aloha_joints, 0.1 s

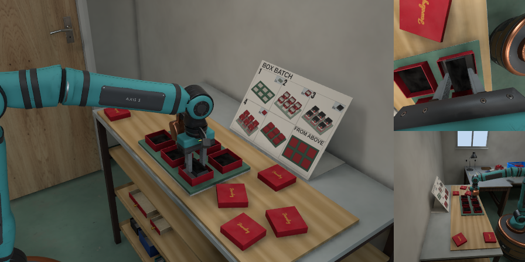R joints -1 4 102 0 73 -103, 688 10 71, 0 1 -100, -97 -23 0, 39. Camera 348 -932 780, 30 81 -50, 94 -34 0
[-0.013, 0.070, 1.789, 0.007, 1.283, -1.791, 0.35]

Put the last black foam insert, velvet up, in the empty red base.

[-0.013, 0.070, 1.789, 0.007, 1.283, -1.791, 0.32]
